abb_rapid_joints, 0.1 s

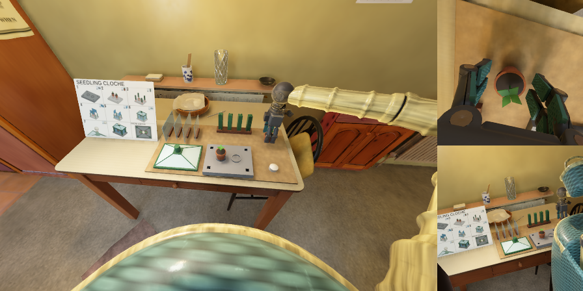R joints 105 48 73 107 98 82 -30, 722 -202 810, 0 0 -100, -100 4 0, 70. Torso joints 470. Camera 130 7 1320, 69 7 -72, 9 -100 0
MoveAbsJ [105.3,47.7,72.9,107.3,98.1,81.7,-30.0], vmax, fine, tool0;
g_MoveTo 70.1;
Set_torso [470.3];

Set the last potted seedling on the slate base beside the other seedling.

MoveAbsJ [105.3,47.6,72.9,107.1,98.2,81.7,-30.0], vmax, fine, tool0;
g_MoveTo 43.0;
